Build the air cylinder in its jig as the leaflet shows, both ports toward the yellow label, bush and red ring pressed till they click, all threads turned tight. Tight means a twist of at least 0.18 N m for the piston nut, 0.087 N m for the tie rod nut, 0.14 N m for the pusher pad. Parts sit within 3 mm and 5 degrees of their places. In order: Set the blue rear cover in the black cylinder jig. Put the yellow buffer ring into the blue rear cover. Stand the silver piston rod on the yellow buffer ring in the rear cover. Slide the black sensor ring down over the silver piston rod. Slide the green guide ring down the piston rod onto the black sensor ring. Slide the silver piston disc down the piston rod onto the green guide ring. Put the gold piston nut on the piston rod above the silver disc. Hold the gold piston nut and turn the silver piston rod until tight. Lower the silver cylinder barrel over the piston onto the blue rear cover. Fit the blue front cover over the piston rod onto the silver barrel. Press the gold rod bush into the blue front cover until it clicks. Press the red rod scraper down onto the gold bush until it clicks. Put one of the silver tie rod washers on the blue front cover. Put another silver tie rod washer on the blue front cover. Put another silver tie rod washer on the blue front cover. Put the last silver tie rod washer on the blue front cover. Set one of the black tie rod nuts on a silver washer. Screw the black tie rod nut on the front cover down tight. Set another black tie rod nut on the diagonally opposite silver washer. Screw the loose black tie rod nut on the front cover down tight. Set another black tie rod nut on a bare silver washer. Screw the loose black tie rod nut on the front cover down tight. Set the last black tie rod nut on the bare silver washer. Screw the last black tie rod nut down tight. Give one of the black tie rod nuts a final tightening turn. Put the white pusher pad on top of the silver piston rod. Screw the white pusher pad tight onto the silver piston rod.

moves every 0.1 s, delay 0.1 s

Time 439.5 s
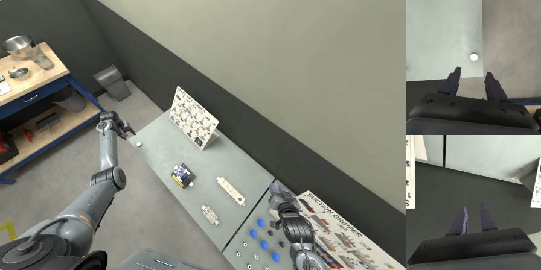C564 R586670266518571568403501525030e560635140 L376705347500600500414500449056e411634265 E515564

hold
hold
R500504500e500504500 L500504500e500504500
R500511500e500511500 L500511500e500511500
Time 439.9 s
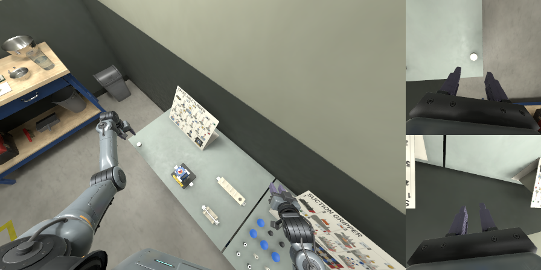C564 R586670266518571568403501525030e560635140 L376705347500600500414500449056e411634265 E515564

R500517500e500518500 L500517500e500518500
R500522500e499521500 L500522500e500520500
R500527500e497521500 L500527500e499520501
R500525500e498520500 L500525500e499520501
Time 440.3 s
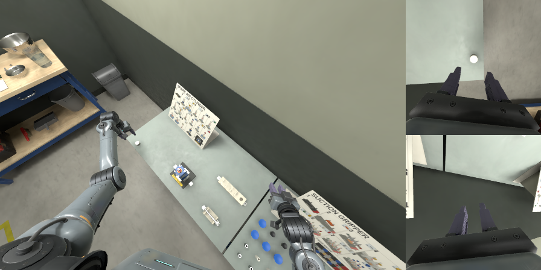C564 R586674265519571568404501527030e557638141 L378710351500600500413500451056e411637269 E515564

R500520500e500520500 L500520500e500520500
R500518500e501520500 L500518500e500520500
R500520500e500520500 L500520500e500520500
R500521500e500520500 L500521500e500520500
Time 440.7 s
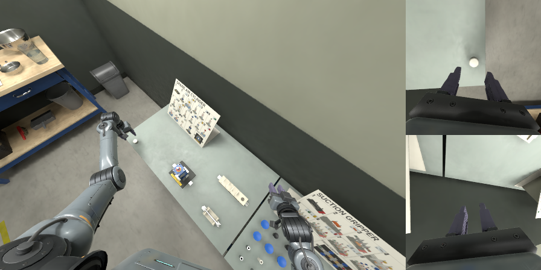C564 R583675265519571568403501526030e554637140 L373710349500600500413500450056e407636267 E515564

R500519500e500520500 L500519500e500520500
R500519500e500520500 L500519500e500520500
R500518500e501520500 L500518500e501521500
R500513500e503520500 L500513500e501522499
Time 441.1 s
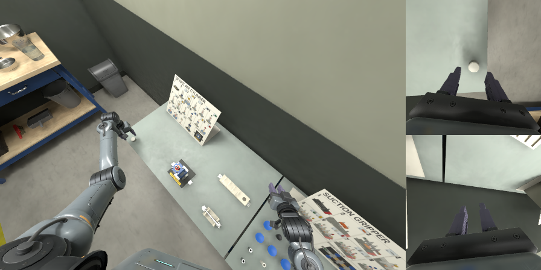C564 R586675266519571568403501526030e557638141 L377711351500600500413500451056e410637269 E515564

R500506500e502512500 L500506500e501513499
L500502500
hold
hold
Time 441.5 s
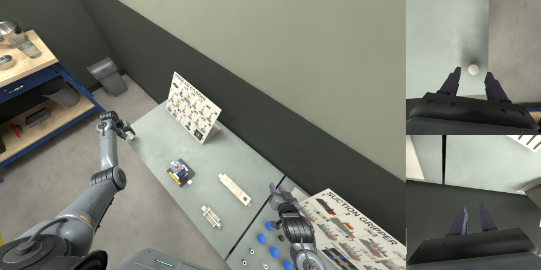C564 R586670269518571568403501525030e558636143 L376706351500600500413500450056e411635269 E515564

hold
L500506500
L499511499
L499516499
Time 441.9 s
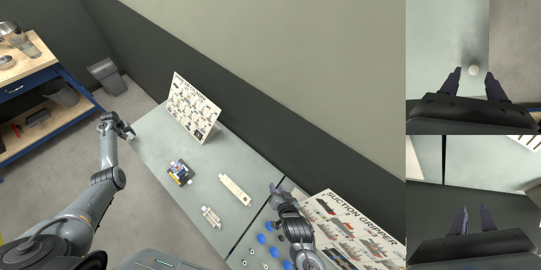C564 R586671269518571568403501525030e558636143 L376708351500600500413500450056e410635269 E515564

L499519500
L500516500
L500511500
hold
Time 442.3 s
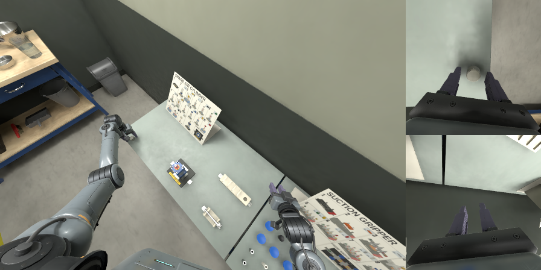C564 R586671269518571568403501525030e558636143 L376715351500600500413500450056e409633271 E515564

L500502500
hold
L500500500500500500465
hold
hold
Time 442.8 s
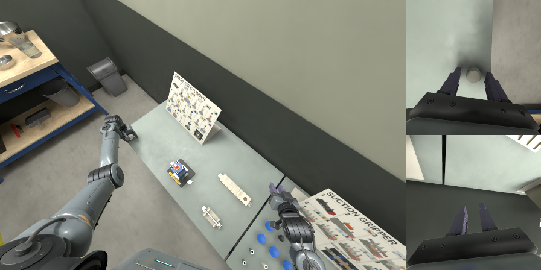C564 R586671269518571568403501525030e558636143 L376716351500600500413500450056e409633271 E515564

hold
hold
hold
hold
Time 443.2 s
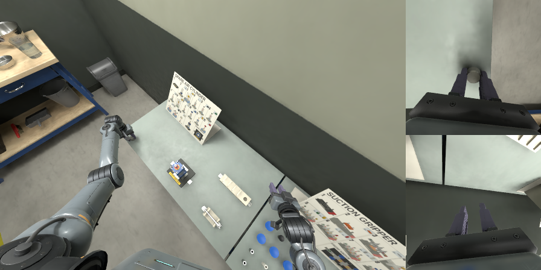C564 R586671269518571568403501525030e558636143 L376716351500600500413500450030e409633271 E515564

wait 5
L500500501
hold
hold
hold
L501493499
L504487497500498500500
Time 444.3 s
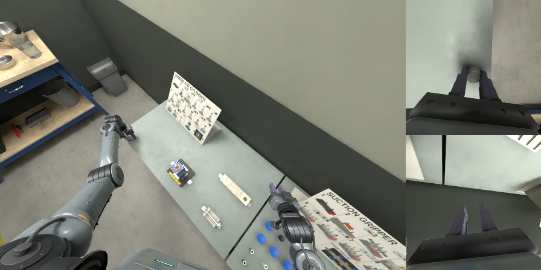C564 R586671269518571568403501525030e558636143 L376716351500600500413500450030e409633272 E515564

L515486491500494500500
L526487483499490500500
L535490477499486500500
L538492474500483500500
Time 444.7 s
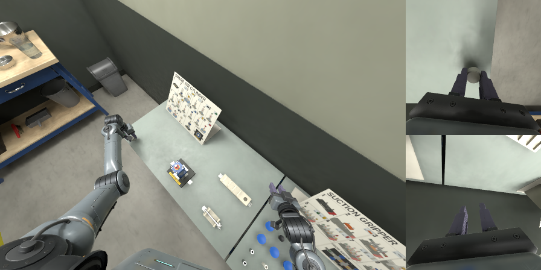C564 R586671269518571568403501525030e558636143 L382709347500600500418500443030e415639264 E515564

L540495473500483500500
L541498473499483500500
L541500473499483499500
L541501474500483499500
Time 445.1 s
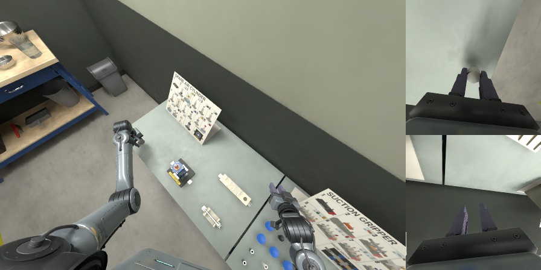C564 R586671268518571568403501525030e558636143 L399707336499600500435500424030e425648249 E515564

L540504474500483500500
L536507476499485500500
L526509483500489500500
L516510491500493500500
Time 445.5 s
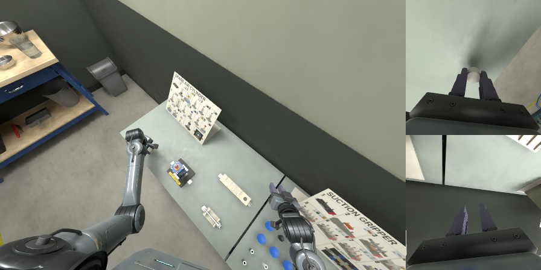C564 R586671268518571568403501525030e558636143 L417708325500600500456500410030e430651235 E515564

L507507496
hold
hold
hold
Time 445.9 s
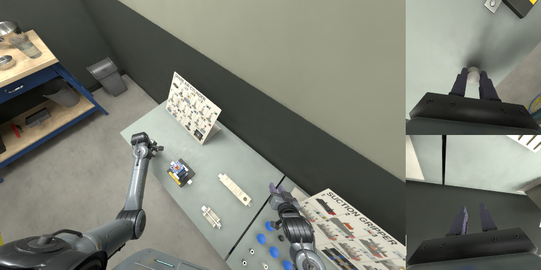C564 R586671269518571568403501525030e558636143 L421711322500600500462500408030e431651233 E515564

hold
R500497500e500497500 L500497500e501497499
R500491500e500491500 L500491500e501491499
R500485500e500485500 L500485500e501485500
R500479500e501481500 L501480500e500481500
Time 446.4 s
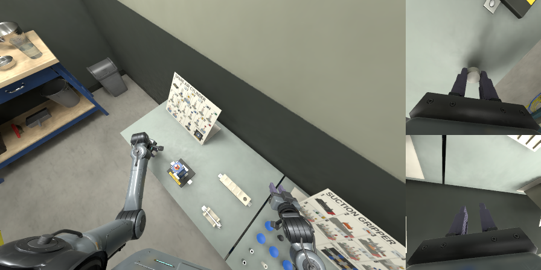C565 R581670265518571568403501525030e554636140 L415710318500600500462500407030e426651228 E515564

R500475500e503480500 L500475500e499480500
R500476500e503480501 L500475500e499480500
R500478500e501480501 L500478500e500480500
R500480500e500480500 L500480500e500480500
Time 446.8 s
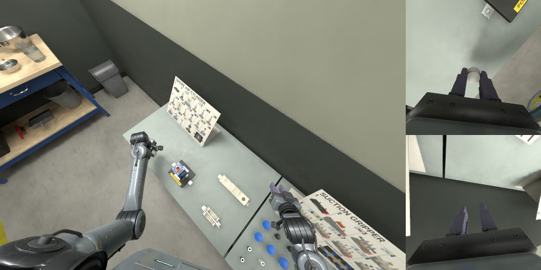C564 R588668265519571568403501526030e560635140 L423709320500600500461500408030e433651230 E515564

R500480500e500480500 L500481500e500480500
R500480500e500480500 L500480500e500480500
R500481501e499480500 L500481500e500480500
R500482501e499480500 L500481500e500480500
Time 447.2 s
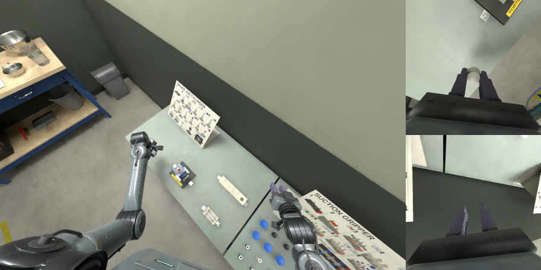C564 R584669267518571568403501525030e558636142 L419709320500600500462500407030e430651231 E515564

R500480500e500480500 L500479500e500480500
R500479500e500480500 L500480500e500480500
R500480500e500480500 L500481500e500480500
R500481500e500480500 L500481500e500480500
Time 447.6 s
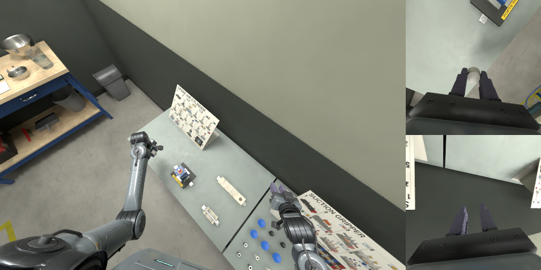C564 R587669265518571568403501526030e560636139 L422709318500600500462500408030e432651228 E515564

R500480500e500480500 L500480500e500480500
R500482500e499480499 L500482500e501480501
R500488500e497480499 L500487500e501481501
R500494500e497489499 L500494500e501489501
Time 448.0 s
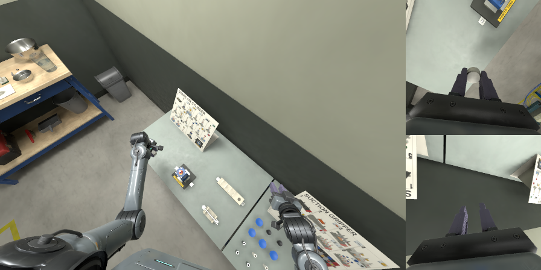C564 R584665269518571568403501525030e558631143 L419705321500600500462500407030e430647232 E515564

hold
hold
R500499500
hold
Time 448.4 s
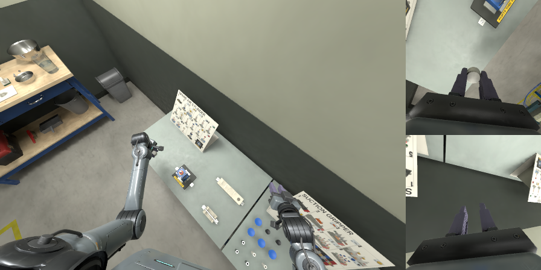C564 R584671270518571568403501525030e557637144 L419712322500600500462500407030e430652232 E515564

R500500500500500500494
R494499501501498500500 L503495498500499500500
R484498502502496500500 L507490495500497500500
R470501504502492500500 L516486489500493500500
R457507506503489500500 L527484483500489500500
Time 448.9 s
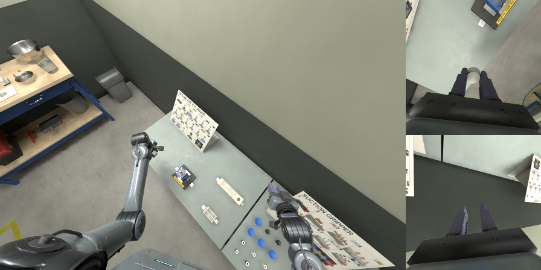C564 R581671270516570570402500522028e556636143 L420710321500600500464500407030e429652231 E515564

R451512507505487499500 L534485478500486500500
R448515506505486499500 L536488475500484500500
R447517507505486500500 L538490475500484499500
R447517507505486501500 L538491475500484499500
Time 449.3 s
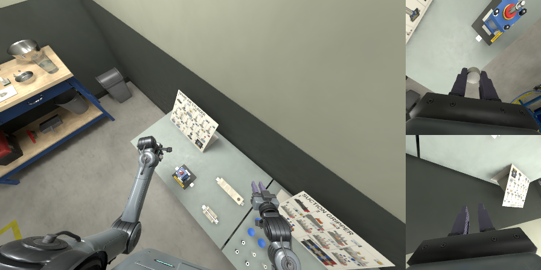C564 R560676273502565576400500503024e549635142 L434703312499600500484500401030e426652222 E515564

R447517507505486501500 L538493475499484499500
R448518506505486501500 L538495475499484499500
R448519506505485501500e495505508 L537498476500485500500
R448519506505485501500e496507511 L534500477500486500500
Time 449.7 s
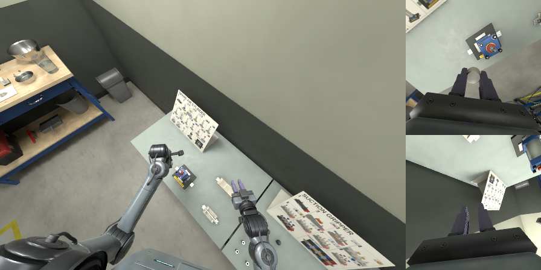C564 R537684276485559579402500482024e546636143 L451700301500600500509500400030e420651218 E515564

R448519506505486502500 L526504483500489499500
R449520505504487502500 L518508490500492499500
R449520505504486502500 L510507495
R449521505504486502500 L503502498
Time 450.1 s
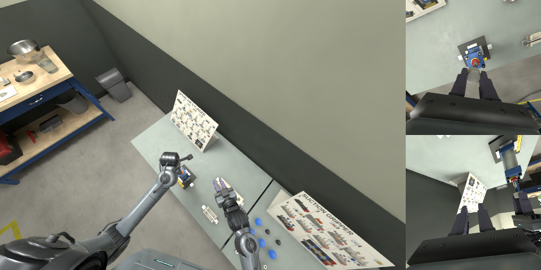C564 R514692278467553578408500461024e544640149 L463702293500600500526500403030e417651218 E515564

R450522505504486502500
R450522504504486503500
R452523504503487503500
R455524504503488503500
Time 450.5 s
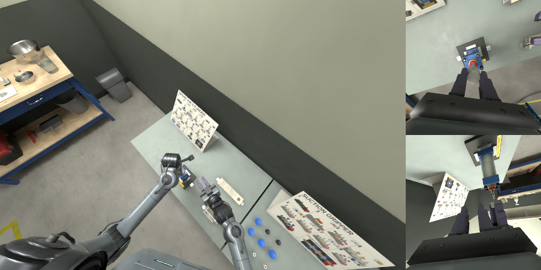C564 R491702280449547572418500442024e544645160 L463703292500600500527500404030e417651218 E515564

R464521503502490502500
R477517502501493501500
R489511500
R497504500500499500500
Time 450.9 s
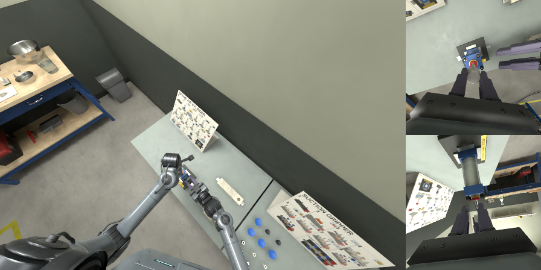C564 R475711281438542566427500431024e542649171 L463703292500600501527500404030e417651218 E515564

hold
R501500500
hold
hold
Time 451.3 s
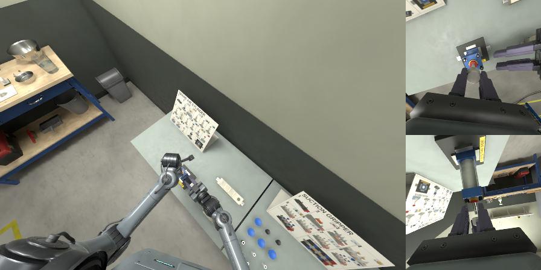C564 R474712281437542565428500430024e542649172 L463703292500600500527500404030e417651218 E515564

R500500500 L500503500
L500507500499499500500
L501508500
L501506501
L500505500
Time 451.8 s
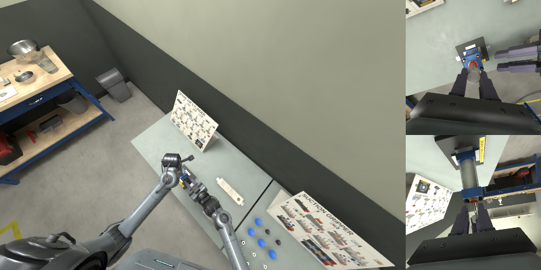C564 R475712281437542565428500430024e542649172 L464705292500600499527499404030e419651217 E515564

L500505500
L500504500
hold
hold
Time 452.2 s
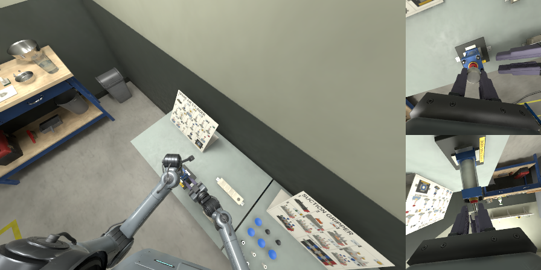C564 R475712281437542565428500431024e542649172 L464707293500600500527499404030e420651216 E515564

L500501500
L500502500500504501500
L500503500500521500500
L500503500500540500500
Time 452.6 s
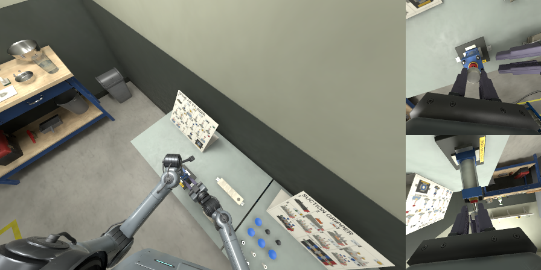C564 R474712281437542565428500431024e542649172 L464707293500600499521499402030e420651217 E515564

L500503499501548500500
L499503499501550500500
L500502500500550500500
L500502500500550500500
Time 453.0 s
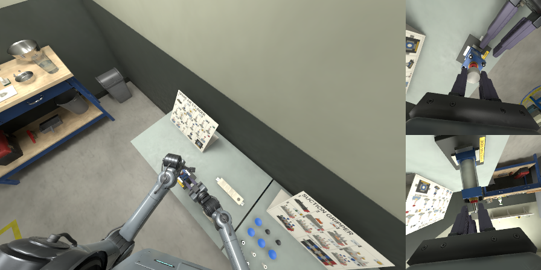C564 R474712281437542565428500431024e542649172 L464707293500600500451500413030e422651213 E515564

L500502499500550500500
L500502499500550500500
L500502499500551500500
L499502500500551500500
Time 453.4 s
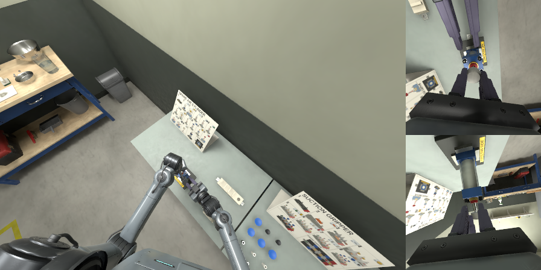C564 R474712281437542565428500431024e542649172 L464707293500600500405500470030e424651211 E515564

L499502500500550500500
L500502499500550500500
L500502499500550500500
L500502500500550500500
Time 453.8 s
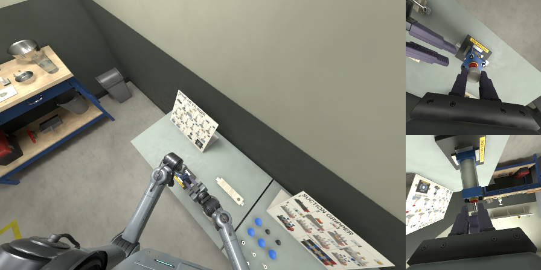C564 R474712281437542565428500431024e542649172 L464707293500600500410500544030e428651210 E515564

L500502500500551500500e511501503
L500502500500551500500
L500502500500550500500
L500502499500550500500
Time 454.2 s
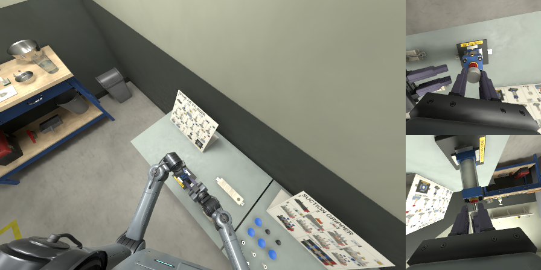C564 R474712281437542565428500431024e542649172 L464707293500600500465500594030e433651211 E515564

L500502499501550500500
L500502500500550500500
L500502500500550500500
L500502500500547500500
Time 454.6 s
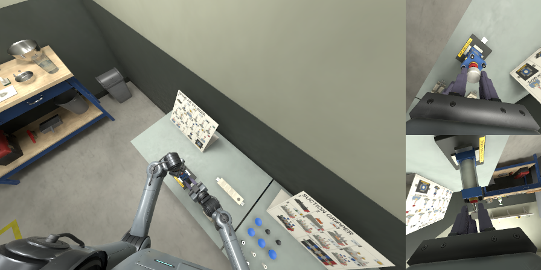C564 R474712281437542565428500431024e542649172 L464707293500600500539500592030e438651213 E515564

L500502500500530500500
hold
L500502500501502500500
hold
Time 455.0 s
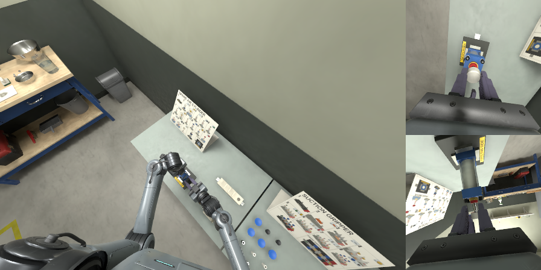C564 R474712281437542565428500431024e542649172 L464707293500600500568500573030e441651214 E515564

hold
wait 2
Le490500496
Le484501493
Le483500493
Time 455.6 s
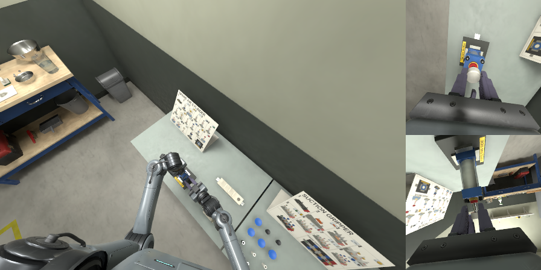C564 R474712281437542565428500431024e542649172 L464707293500600500568500573030e440651214 E515564

Le485499494
Le486499495
Le487500495
L499497500
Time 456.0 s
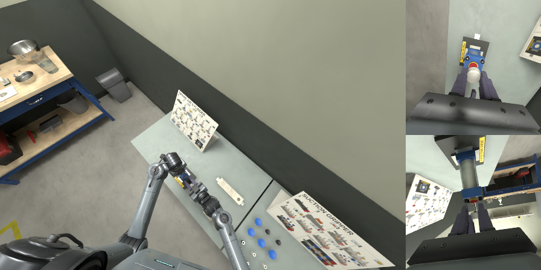C564 R474712281437542565428500430024e542649172 L464707293500600500569500573030e434651211 E515564

R500500500 L499492499
R496500504 L500488500
R491501509e491500509 L500487500
R487500514e488501514 L500491501
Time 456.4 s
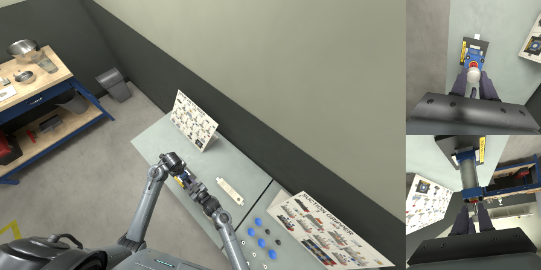C564 R474712282437543565428500430024e542649173 L464704292500600500569500573030e434651210 E515564

R484500516e489501517 L500496500
R484500517e489502519
R484500518e489501519
R485500515e490501517
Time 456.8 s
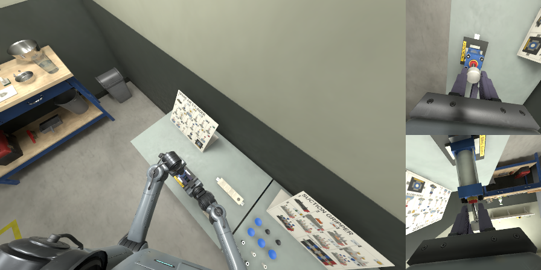C564 R467713289437542565428500431024e537650180 L464702292500600500569500573030e436651209 E515564

R488500512e492500514
R493500507500500500500e495500509
R498500503e498500503
hold
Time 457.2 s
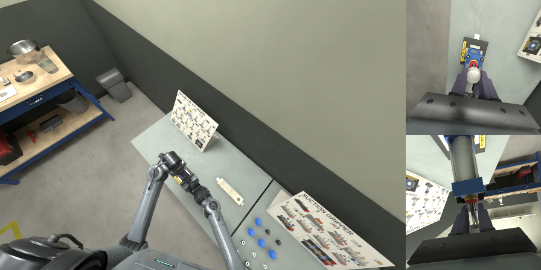C564 R462713294437542565428500430024e533650186 L464702292500600500569500573030e436651209 E515564

R500500500500500500476
hold
hold
hold
hold
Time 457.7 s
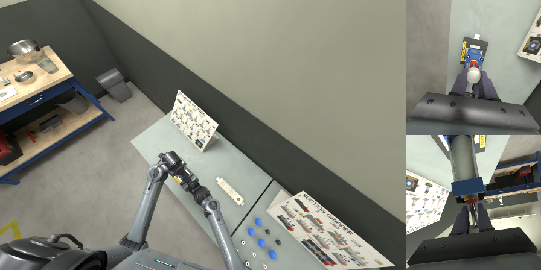C564 R462713294437542565428500430015e533650186 L464702292500600500569500573030e436651209 E515564

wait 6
R501500501
hold
hold
hold
L499499500499500500510
L499499500499500500509
